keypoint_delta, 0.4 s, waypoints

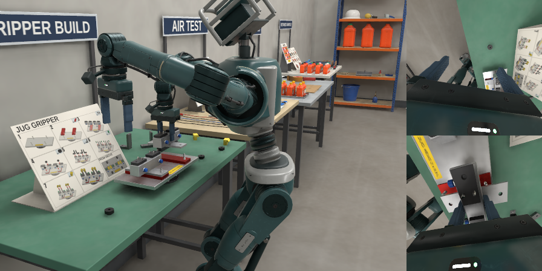R -149 447 1565, 2 100 0, -90 2 43, 40. L -236 263 1064, 0 100 0, -65 0 76, 110. Base. Camera 578, 0 27 96, 100 0 0

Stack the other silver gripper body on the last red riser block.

R494506509464502516536500483 L501500499
